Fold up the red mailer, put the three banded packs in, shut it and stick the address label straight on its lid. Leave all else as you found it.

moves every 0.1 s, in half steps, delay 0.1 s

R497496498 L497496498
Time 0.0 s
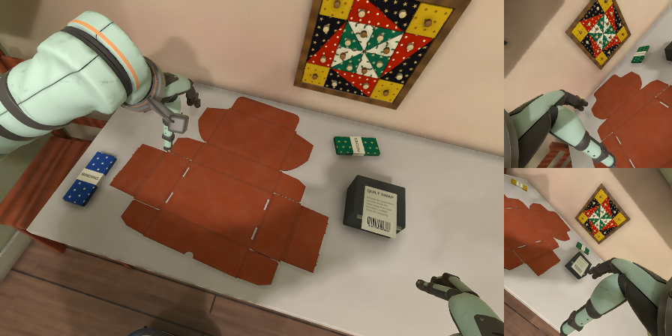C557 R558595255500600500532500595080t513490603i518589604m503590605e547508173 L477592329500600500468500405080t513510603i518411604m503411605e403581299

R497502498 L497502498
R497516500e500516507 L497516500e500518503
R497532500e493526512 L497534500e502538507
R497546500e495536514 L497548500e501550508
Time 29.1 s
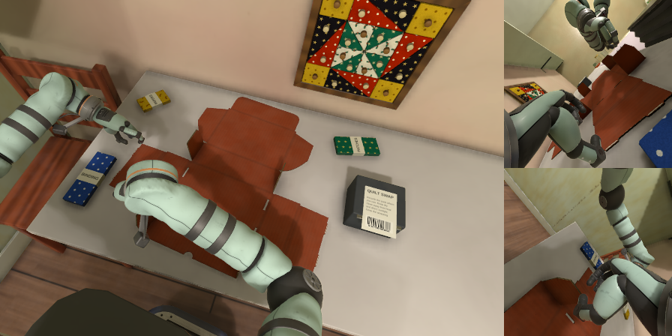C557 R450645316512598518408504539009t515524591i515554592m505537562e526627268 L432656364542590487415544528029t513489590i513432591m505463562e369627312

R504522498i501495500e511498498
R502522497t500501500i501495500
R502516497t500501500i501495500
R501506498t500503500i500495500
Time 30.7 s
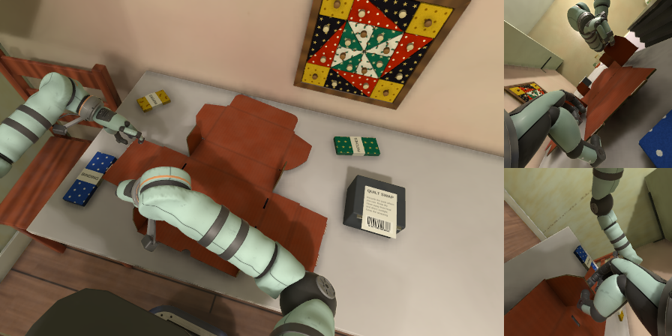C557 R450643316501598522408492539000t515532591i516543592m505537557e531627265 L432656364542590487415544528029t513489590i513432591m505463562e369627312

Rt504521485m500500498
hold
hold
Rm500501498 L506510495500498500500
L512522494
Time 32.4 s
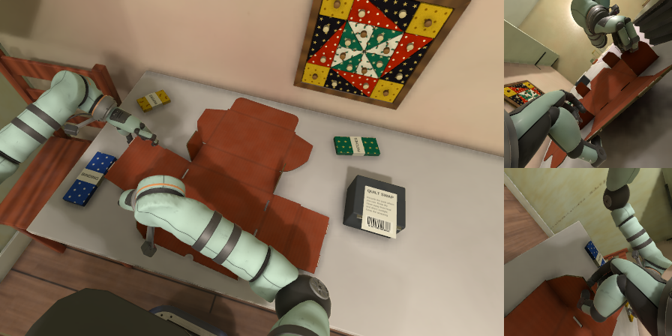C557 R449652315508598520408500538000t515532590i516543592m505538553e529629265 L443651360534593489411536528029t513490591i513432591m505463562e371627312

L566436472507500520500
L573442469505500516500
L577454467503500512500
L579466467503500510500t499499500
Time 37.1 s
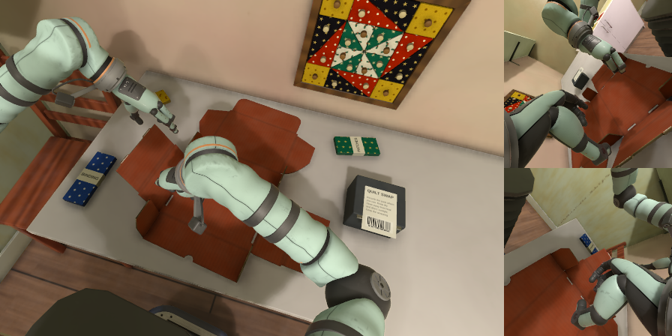C557 R474633316513598514408507538021t513516591i514563591m505536562e547614266 L457619351511599511405507530061t514503604i515414605m504444600e372608325

Lt499505499i502499499m500477501
Li501500500m500489500
Lm500496500
hold
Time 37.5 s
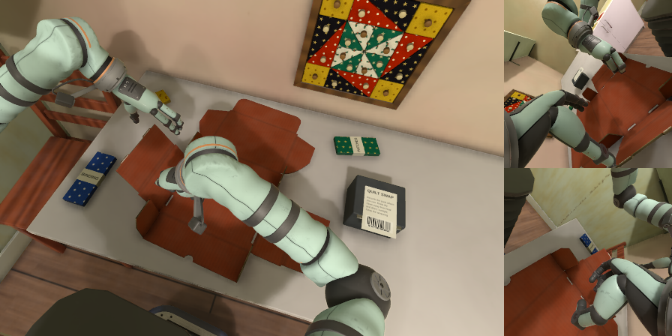C557 R474633316513598514408507538021t513516591i514563591m505536562e547614266 L457619351511599511405507530080t513510603i518411604m503411605e372608325

Rt501499501i500501502m500500501
Rt501495507i500507509m499501511
Rt501486513i501517513m498511529
Rt502478512i502522510m498536540
Rt501480506i504517504m499546530
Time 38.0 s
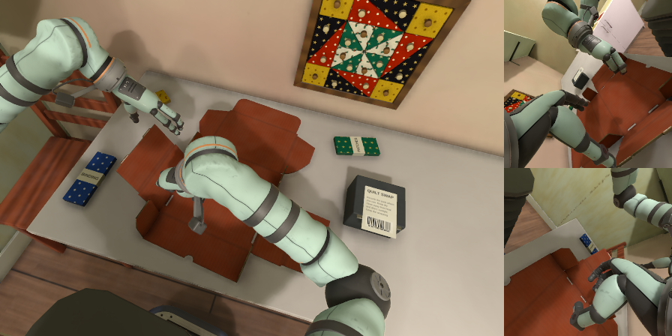C557 R474633316513598514408507538031t514510598i513572601m505537575e547614266 L457619351511599511405507530080t513511603i518411604m503411606e372608325

Rt499488500m500542514
Rt498494499
Rm500511500
Ri501500500
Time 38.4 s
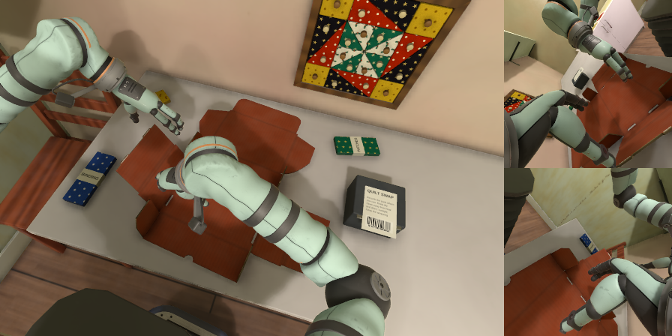C557 R474633316513598514408507538080t514491604i517589604m504586606e547614266 L457619351511599511405507530080t513511603i518411604m503411606e372608325

hold
hold
R528498509497500500500t499509502i500496501m500496500 Lt500491502i500508501m500504500
R562498521t500515501i500491500m500490499 L502498494t500485502i500513501m500510500
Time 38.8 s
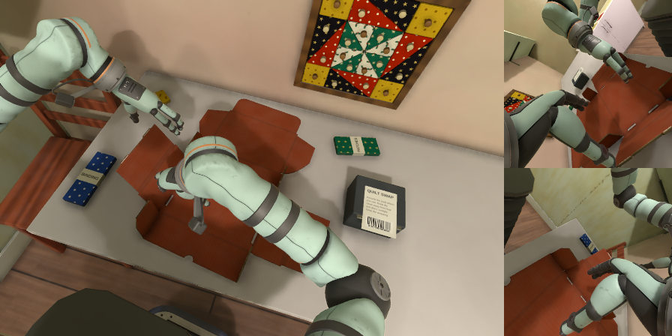C557 R475633317513598513408507537080t513490603i518587605m503589606e547614266 L457619351511599511405507530080t513511603i518411604m503411606e372608325

R583498529497502500500t500515501i500489500m500489500 L516502472503502500500t500484501i500514501m500511500
R595500533t500511500m500489500 L528508446t500489500i500512500m500511500
R601500535497502500500t500510500i500492499m500488500e528496476 L538512426506502499500t500491500i500511500m500512500
R601500535t500513500i500488500m500488500 L546514412507502498500t500489500i500511500m500512500
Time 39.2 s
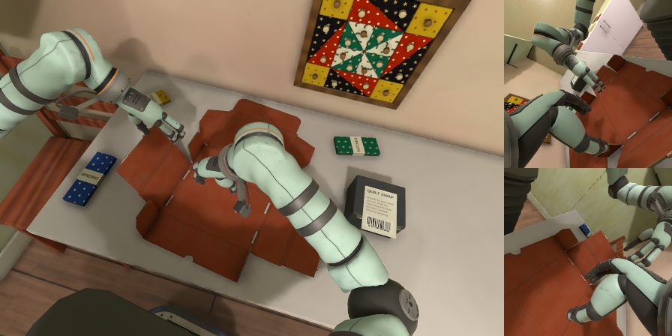C557 R493634324513599511408508538057t513506605i518575605m503577605e554612261 L461621343511599513405506530055t513494605i518429606m503424606e373610325

R598500536498500499500t500512500i500488500m500488500 L546516407507504498500t500488500i500512500m500512500
R595502536497502498500t500509500i500488500m500488500 L546516407507504498500t500490500i500505500m500512500e538530493
R584516538t500503499i500497499m500498499 L545516409506504499500t500497500i500505500m500506500e545532493
R571528538498502499500t501516496i500489498m500494498 L545518409506504499500t500499500i500502500e549528494
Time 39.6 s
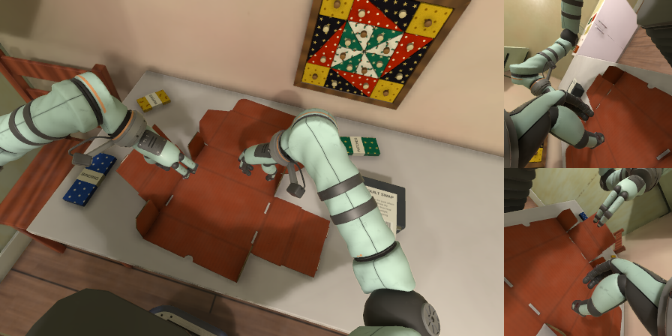C557 R515635332513599508408509539030t513519605i518561605m503562605e558609257 L471625323513597519406506533030t513482605i518440606m503439606e379615324

R552536534t500502500i500497500m500497500 L546518407507502498500t501491498i500508499m500503499e555528493
R534536528501500498500t501511497i500492499m500495499 L545516409507502498500t500498500i500501500m500503500e563528489
R516522515t499494501i500502501m500500501 L552518414504504498500t500499500m500502500e571528485
Rm500500501 L558520421504504498500e577526480
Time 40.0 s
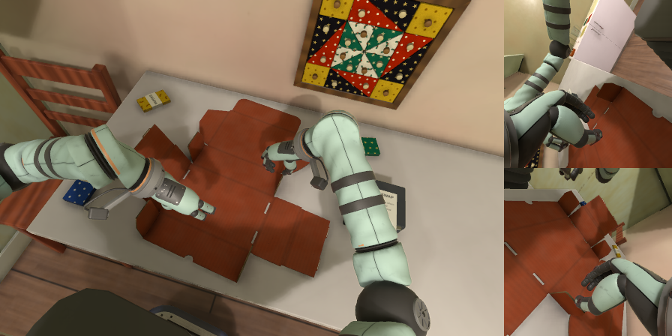C557 R526643339512599507408509539016t513527603i518555604m504558604e556611259 L481630304514596523406505535022t513478604i518444605m503442605e391621322

Rt499493502m500500501 L565522429504504498500e579526474
L572524436504504498500e578524468
L571528445504504498500
L561532455
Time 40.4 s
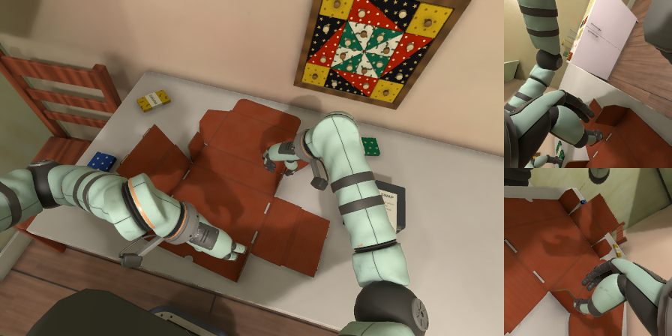C557 R526643339513599508408509539025t512521605i518558605m503558605e556611259 L497636289515595526408504538024t513479605i518442606m503442605e409627317

L539534474501502498500
L519532494
L506520502
hold
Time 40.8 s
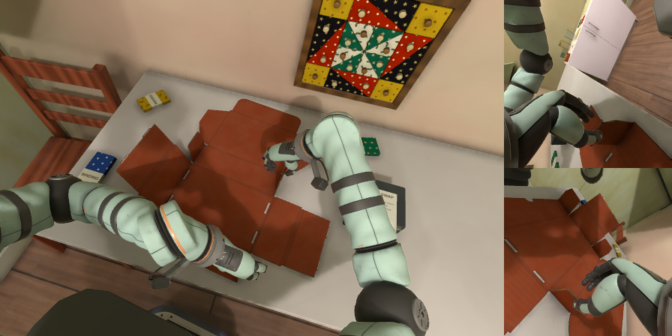C557 R526643339513599508408509539025t512520605i518558605m503558605e556611259 L505643284516595527408504539024t513479605i518442606m503442605e416630311

hold
hold
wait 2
R496496499 L496496499
R494496498
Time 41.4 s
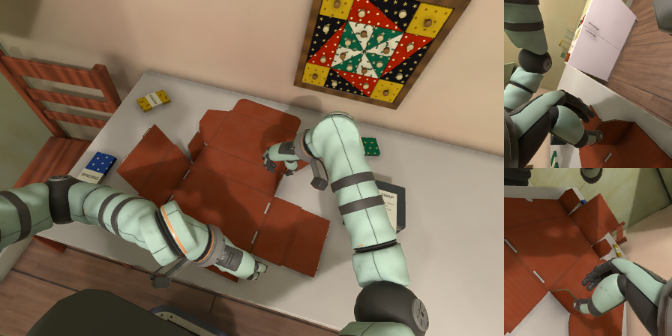C557 R526643339513599508408509539025t512520605i518558605m503558605e556611259 L505643285516595527408505539024t513479605i518442606m503442605e416631311

hold
L497496498
hold
hold
R500506500t500507500i500495500m500495500 L500508503t500495500i500506500m500505500
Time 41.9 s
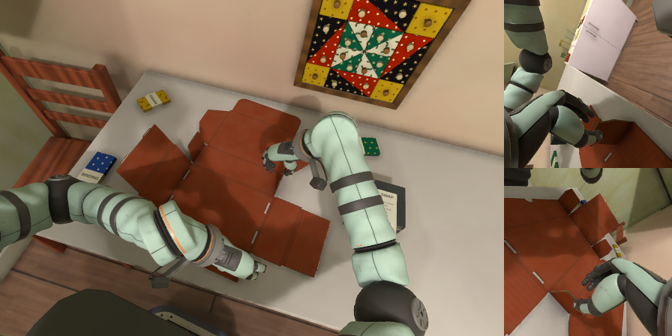C557 R525643339513599508408509539025t512520605i518558605m503558605e556611259 L505643285516595527408505539024t513479605i518442606m503442605e416631311

R502518501 L502518504
R503526500i500495500m500495500 L504526505t500495500i500506500m500506500
R504530498t500505500i500495500m500495500 L505530506t500495500i500506500m500506500
R503528500t500499500i500495500m500495500 L505528506t500495500i500506500m500506500
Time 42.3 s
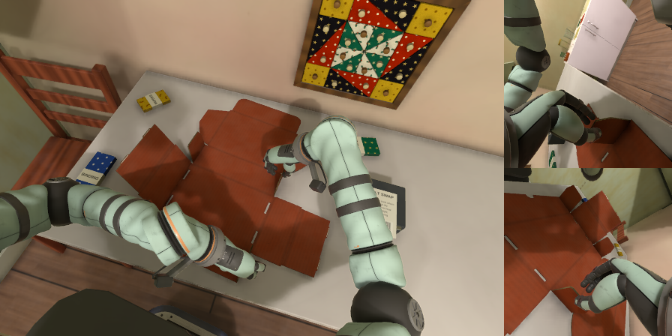C557 R526647340513599508408509539014t512526605i518553605m504553605e555613259 L505647286516595526408505539015t513475605i518448606m503447606e415632310

R503522500i500495500m500495500 L502520504t500495500i500507500m500506500
R501510498t500498500i500495500m500494500 L499510502t500495500i500507500m500506500
Ri500495500m500494500 Lt500495500m500506500
Ri500494500m500494500 Lt500494500i500504499
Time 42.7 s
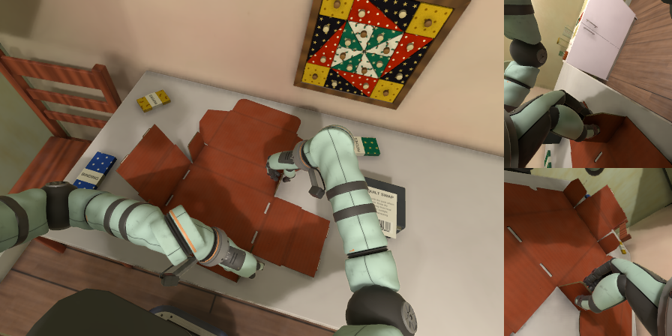C557 R527652340513599508408509539009t512526605i518548606m504547606e554615258 L506652287516595526408505539002t513469605i518455606m503454606e413634308

R497498498t501506499i500497499m500499499 L498498499t500493497i499506498m500502498
R496502499t502516495i499492496m500496497 L497502500t502481492i499512495m500505496
R494506501t500506500i500498499m500499500 L496504502t503472485i498518491m501508494
R494502495503500500500t500505499i500493498m500498500 L496500505497502500500t504471484i498519490m501509495
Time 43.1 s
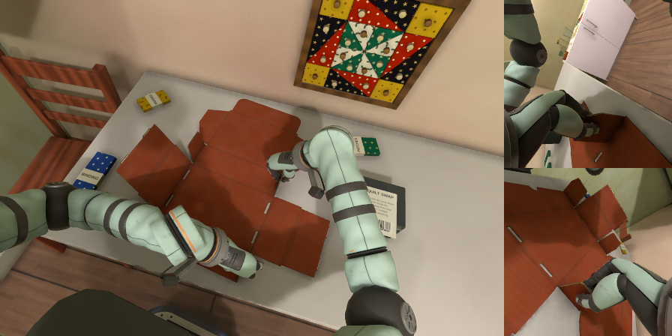C557 R527653340513599508408509539000t513530604i518542606m503543605e553615258 L506652287516595527408505539000t513468605i518458606m503456605e413634308

R493498490505500496500t501515494i499486494m500495497 L500494507494502501500m501508496
R494494485508498493500t504525487i497480490m501491494 L504492511493500502500
R492492481510498493500t505527486i497480490 L506490515489500504500t504473486e507492508
R488492476510498493500i498480489m501492496 L506490519488500506500
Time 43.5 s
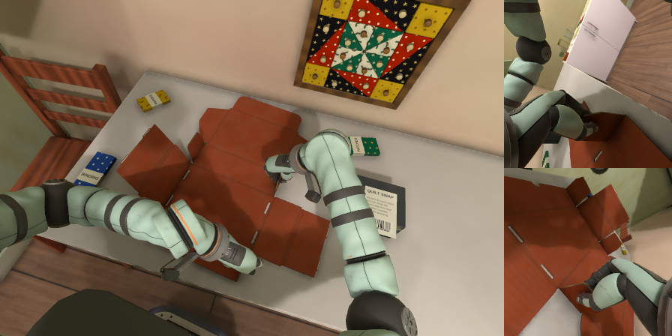C557 R526653338516598512408510539000t511531604i517541605m504541604e554617256 L507652288515596523408505539000t513466604i517457606m505456605e413633310

R487494473510498493500t505527487 L506490522488500506500
R484496471508498493500 L507490525493500502500
R485498469504500495500t505528486i497482490 L508492526
R485502469501500496500 L508494526504500498500
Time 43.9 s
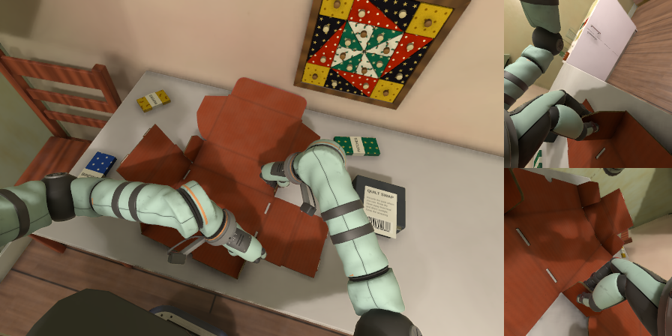C557 R524652334521596520409512539000t511530604i518540605m506540604e557619251 L508650292512598514408505539000t514466604i517457606m505456605e415630312

R484504468501500496500 L510496527507500498500
R485508469501498496500 L510500527507498498500
R487510470501498496500t507528486 L508502526507498498500
R487514473501500496500 L508504526507500498500t502473486m499510494
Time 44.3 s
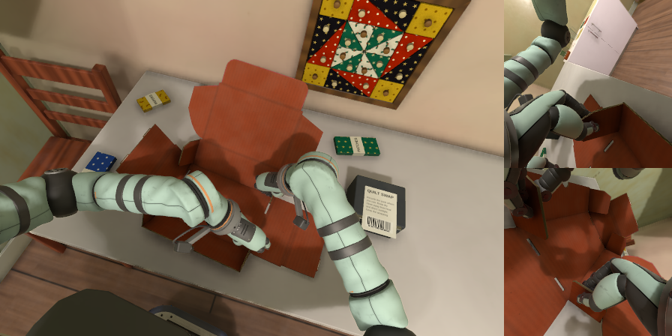C557 R521653328524595522409514539000t511530604i518540605m506540604e559621246 L510649297513598517408506539000t514466604i517457606m505456605e416628313

R488516476501500496500 L508506526507500498500
R488520476499498494500e494518485 L508508523507498498500
R488520479499498494500 L506510522507498498500
R490518483501500496500 L506510519
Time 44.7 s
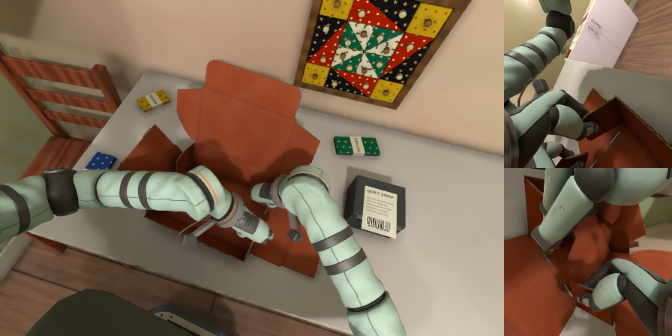C557 R520656324528593524409517539000t512530604i518540605m506540604e558624242 L512650302515597520408506539000t514466604i517458606m504456605e416628313

R492516487501500496500t507529485m498493496 L505510516504500498500
R496510489
L499502504
R496500495
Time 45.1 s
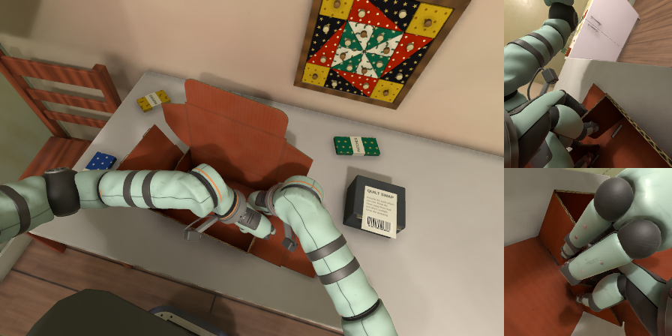C557 R519660322530592525410519539000t513530604i518540605m506540603e558626240 L514652305516596522408506540000t514466604i517458606m504456605e416628313

hold
R496500495499500502500 Lt502479490i499515493m500508495
R498506496499500504500 L499498502t500493498i500505498m500503499
R501510496501500506500 L498496499t500501500i500499500m500499500
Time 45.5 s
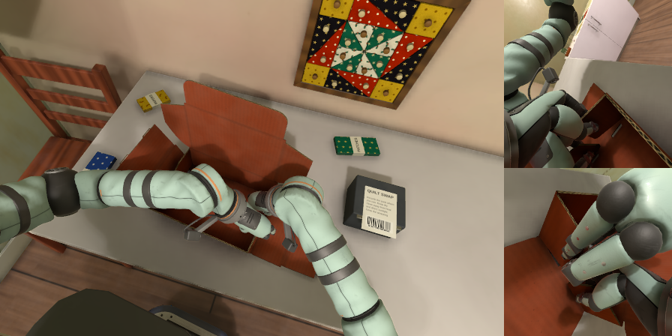C557 R519660322530592525410519539000t513530604i518540605m506540603e558626240 L514652305516596522408506540000t514466604i517457606m504456605e416628313

L498496499t500501500i500499500m500499500
R500506497499502502500 L497492498t500501500i500498500m500498500
L491474488t500502500i500498500m500497500
L485454476t500505500i500493500m500494500
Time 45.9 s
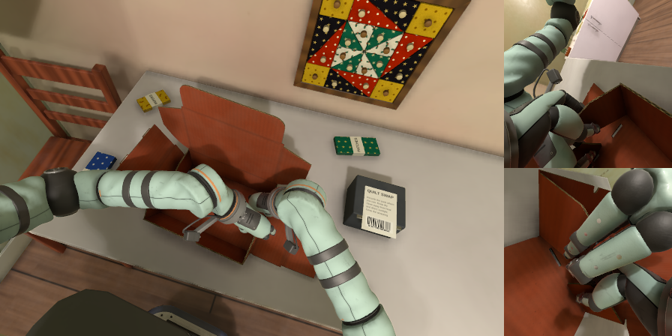C557 R519660322527593526409516539000t513530604i518539605m506540603e558627238 L513652304516596523408506539001t514469604i517455606m504454606e416628313

L474440471502500501500t499511500i500487499m500490500
L461434471m499490500e494482518
Rt508529485i497483491m498492496 L440440480503500502500e473482523
L418452494506500505500e451478529
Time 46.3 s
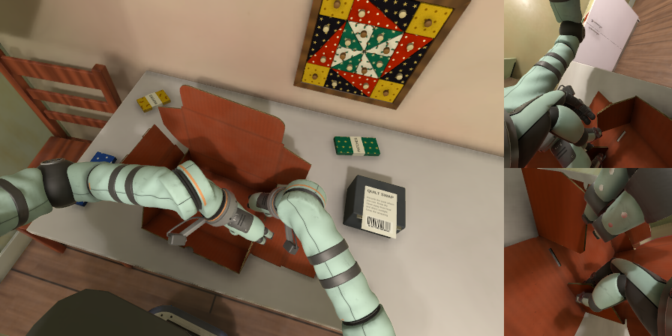C557 R519661322527593526409516539000t513530604i518539605m506540603e558627238 L508640299516596524408505539020t513477605i518445605m504445606e415624317

Rm498493497 L404466506507500508500e435476531
Rm500496498 L399478515507500508500e423476527
Rm501498500 L398490526507500510500e413478520
L399498535508502513500e406478512
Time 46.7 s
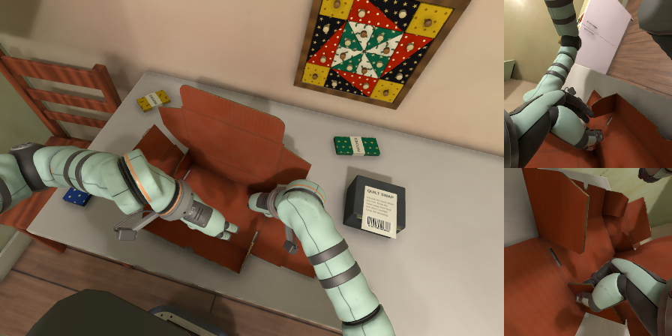C557 R519661322527593526409516539000t513530604i518539605m502540604e558627238 L488632300512595529408500539026t513480604i518441605m503442606e401620323

Rm500496499 L401502539508502513500e402478504
Rt507529485m500495497 L403506540506500512500e400476498
L409510539506500512500e404480488
Rm501496498 L421514536506500509500
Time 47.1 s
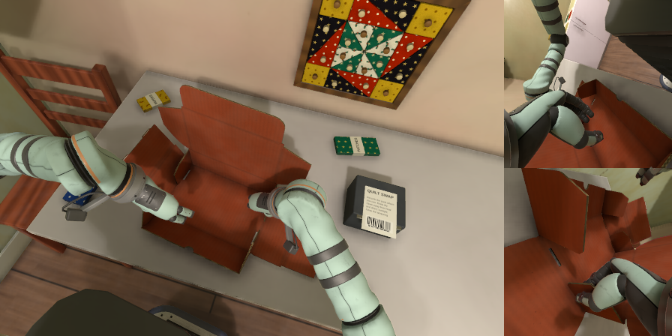C557 R519661322528593526409516539000t513530604i518539605m503540604e558627238 L467633309505594534409490540026t513480604i518441605m503442606e380615324

L449524529502500507500
L474528521502500504500
L491518508
L499506502
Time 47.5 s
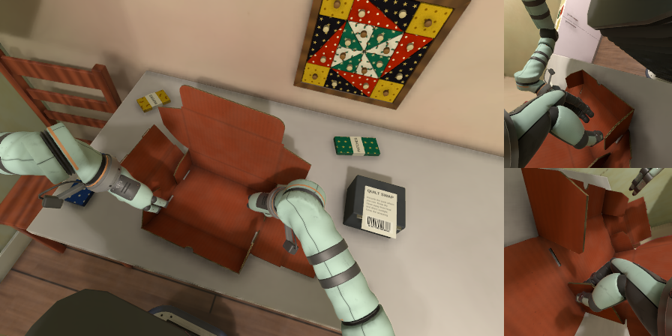C557 R519661322528593526410516539000t513530604i518540605m504540604e558627238 L455638315501593537409485540026t513480604i518441605m503442606e366615319

hold
Rm500495497
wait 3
L501496498
hold
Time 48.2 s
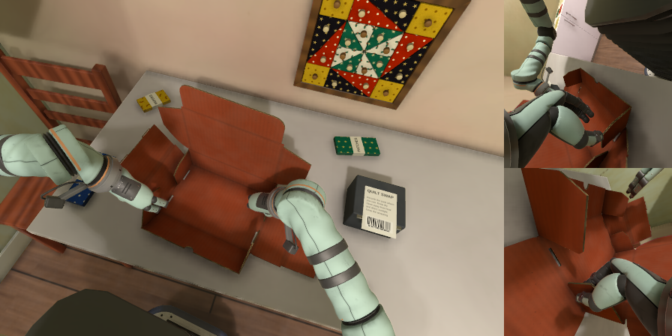C557 R519661322528593526410516539000t513530604i518539605m504540604e557627238 L455639316501593537409485540026t513480604i518441605m503442606e366615319

L501498498
hold
hold
L496508502t500494500i500504500m500506499
L495520506
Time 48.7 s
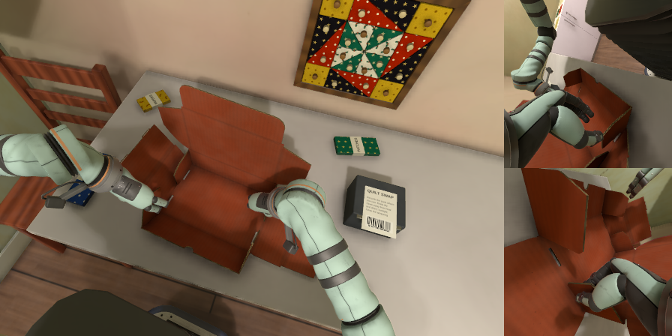C557 R519661322528593526410516539000t513530604i518540605m504540604e558627238 L455639316501593537409485540026t513480604i518441605m503442606e366615319

L494530508500498500500t500494500m500506500
L493532510t500495500i500504500m500505500
L493530510t500501500m500505500
L494524508i500504500m500505500
